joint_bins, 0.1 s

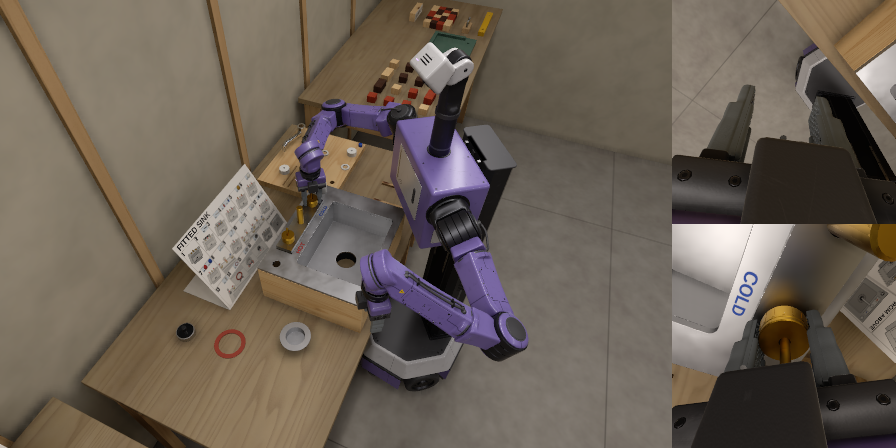R joints 67 49 114 123 33 130 110, 410 -152 209, 0 -1 -100, 100 4 0, 40. L joints 153 101 53 128 -14 -157 101, 340 398 327, 0 0 -100, 0 -100 0, 51. Torso joints 763. Base. Camera 540 917 1323, -13 -64 -76, -98 20 0

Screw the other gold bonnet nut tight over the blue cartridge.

123 128 134 129 124 130 151 3 128 128 128 128 128 128 128 138 128 128 128 128
